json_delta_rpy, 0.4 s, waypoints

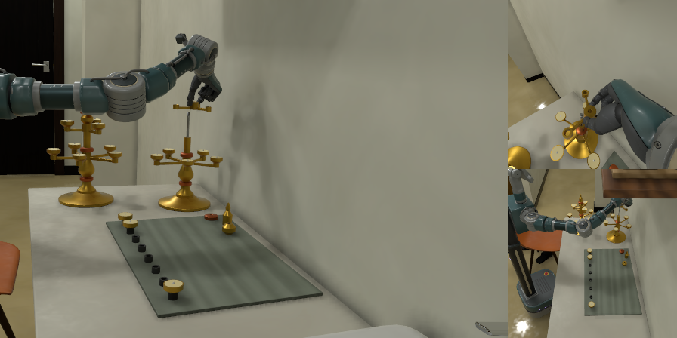R 701 -288 339, 1 50 -86, 100 -1 0, 12, tips 15 28 124, 15 64 125, 7 45 63, -10 43 56, -22 41 51. Base. Camera -601 -1403 495, 81 55 -20, 57 -82 7

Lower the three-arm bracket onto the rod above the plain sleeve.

{"arm": {"position": {"x": -0.9, "y": 20.6, "z": -12.8}, "rotation": {"roll": 0.0, "pitch": 0.1, "yaw": 1.2}, "grip": 0.00, "thumb": {"thumb_x": 2.2, "thumb_y": 21.8, "thumb_z": -7.0}, "index": {"index_x": 4.0, "index_y": -20.9, "index_z": -8.0}, "middle": {"middle_x": 0.0, "middle_y": 0.1, "middle_z": 0.0}, "ring": {"ring_x": -0.5, "ring_y": -0.5, "ring_z": 0.4}, "little": {"little_x": 0.6, "little_y": -0.8, "little_z": 0.8}}, "base": {"forward": 0.0, "left": 0.1, "turn_left": 0.0}}
